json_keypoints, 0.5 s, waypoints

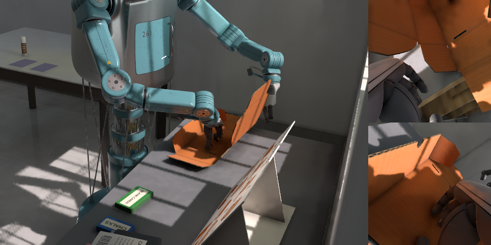R 456 -51 -1, 11 3 -99, -17 98 1, 26, tips 17 19 107, 16 76 107, 6 43 74. L 525 219 38, 2 25 -97, -45 87 21, 26, tips 17 -19 106, 16 -75 108, 7 -44 74. Base. Camera 1202 -1305 763, -52 74 -42, 80 59 5
{"right": {"points": [442.8, -54.0, 118.5, 459.6, -73.0, -1.0, 451.8, -28.2, -0.6], "thumb": [16.6, 18.9, 106.5], "index": [16.2, 75.6, 107.4], "middle": [6.1, 43.4, 74.4]}, "left": {"points": [522.7, 189.1, 154.0, 514.4, 238.7, 42.6, 535.3, 199.0, 32.8], "thumb": [16.9, -18.5, 106.0], "index": [16.3, -75.2, 107.9], "middle": [6.6, -43.8, 74.3]}, "base": [0.0, 0.0, 0.000]}

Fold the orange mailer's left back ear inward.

{"right": {"points": [440.6, -53.8, 104.9, 457.7, -78.2, -14.1, 449.1, -28.2, -14.8], "thumb": [16.6, 18.9, 106.6], "index": [14.2, 85.3, 113.3], "middle": [5.6, 43.3, 74.2]}, "left": {"points": [452.7, 166.6, 150.8, 444.6, 216.4, 39.5, 465.6, 176.5, 29.7], "thumb": [16.8, -18.5, 106.0], "index": [16.4, -75.5, 108.2], "middle": [6.5, -43.8, 74.5]}, "base": [-0.1, -0.5, 0.000]}
